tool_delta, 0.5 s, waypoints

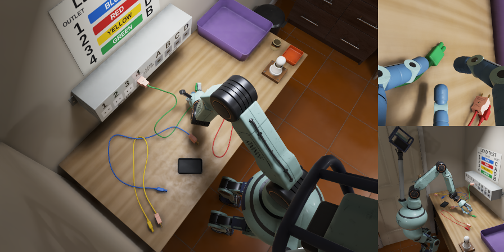R 95 1142 666, 1 59 81, 87 -40 28, 34, tips 0 -25 147, 22 13 147, -22 12 147. Base. Camera 1978, 4 92 39, 100 -4 0

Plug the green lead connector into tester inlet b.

R499501554500509496501t500499499i500500500m500500499 B500500500
